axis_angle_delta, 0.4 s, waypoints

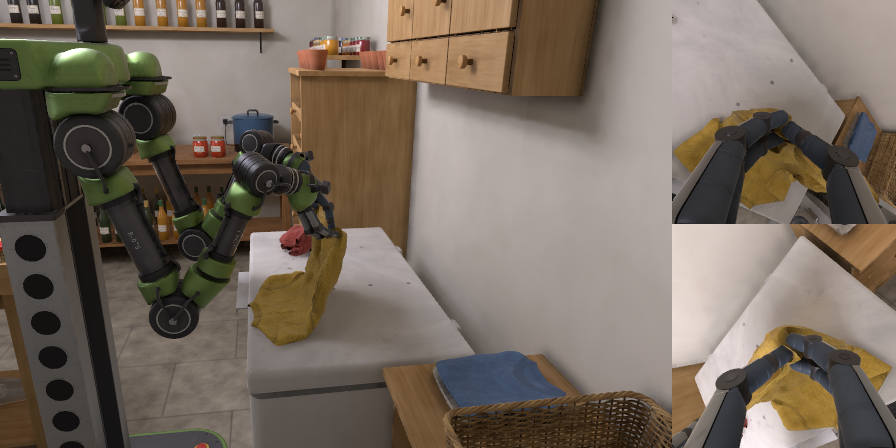R 540 -140 1110, 57 10 -81, -51 -74 -45, 0, tips 0 0 144, 12 11 148, -12 13 142. L 539 77 1111, 57 -10 -81, 51 -73 45, 0, tips 0 6 146, 12 -4 147, -12 -5 147. Base. Camera 392 -1189 1484, 14 94 -32, 99 -15 1

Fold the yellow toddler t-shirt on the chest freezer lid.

right position: 3.0 0.3 -1.8; rotation: -0.03 1.00 0.01 1.6; thumb: 0.0 2.6 -1.8; index: 0.0 -3.0 -1.5; middle: 0.0 -0.4 -0.2
left position: 3.0 0.2 -1.8; rotation: -0.03 1.00 -0.01 1.7; thumb: 0.0 -2.8 -1.8; index: 0.0 2.4 -1.3; middle: 0.0 2.2 -1.2
base: 0.0 0.0 0.0
